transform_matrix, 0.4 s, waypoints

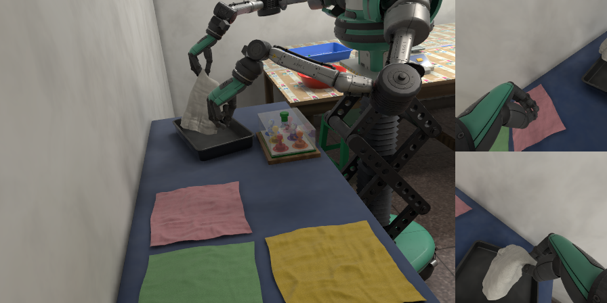R 575 -94 258, 1 1 -100, 100 4 1, 0, tips 16 36 125, 22 50 126, 4 48 126, -12 47 122, -27 48 110. L 542 261 210, 3 -7 -100, -100 1 -3, 0, tips 15 -42 124, 24 -50 125, 6 -50 125, -10 -42 60, -22 -41 55. Base. Camera 592 1245 608, -5 -90 -44, -99 11 -11
right matrix: -0.036 0.999 0.006 0.575 0.999 0.036 0.008 -0.094 0.008 0.006 -1.000 0.258; gripper: 0.000; thumb: 0.016 0.036 0.125; index: 0.022 0.050 0.126; middle: 0.004 0.048 0.126; ring: -0.012 0.047 0.122; little: -0.027 0.048 0.110
left matrix: -0.009 -1.000 0.030 0.542 -0.998 0.007 -0.066 0.261 0.065 -0.030 -0.997 0.210; gripper: 0.000; thumb: 0.015 -0.042 0.124; index: 0.024 -0.050 0.125; middle: 0.006 -0.050 0.125; ring: -0.010 -0.042 0.060; little: -0.022 -0.041 0.055
base: 0.000 0.000 0.000

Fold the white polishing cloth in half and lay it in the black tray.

right matrix: -0.161 0.987 0.005 0.567 0.987 0.161 0.008 -0.066 0.007 0.006 -1.000 0.297; thumb: 0.016 0.049 0.122; index: 0.020 0.043 0.123; middle: 0.005 0.044 0.124; ring: -0.012 0.048 0.122
left matrix: -0.007 -1.000 0.029 0.542 -0.998 0.005 -0.066 0.261 0.066 -0.030 -0.997 0.209; thumb: 0.015 -0.043 0.123; index: 0.024 -0.049 0.125; middle: 0.006 -0.048 0.124; little: -0.021 -0.041 0.055
